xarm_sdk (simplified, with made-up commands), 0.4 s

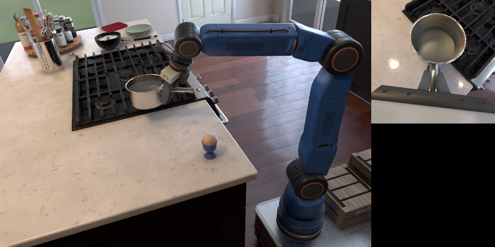R 792 -280 1025, 30 -35 -89, -76 -65 0, 16. Camera 954 718 1603, -18 -80 -57, -95 29 -10
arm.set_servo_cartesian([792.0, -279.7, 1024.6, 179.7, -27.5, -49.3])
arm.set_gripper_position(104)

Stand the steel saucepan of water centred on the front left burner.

arm.set_servo_cartesian([778.7, -333.9, 1029.5, 180.4, -29.3, -62.3])
arm.set_gripper_position(9)
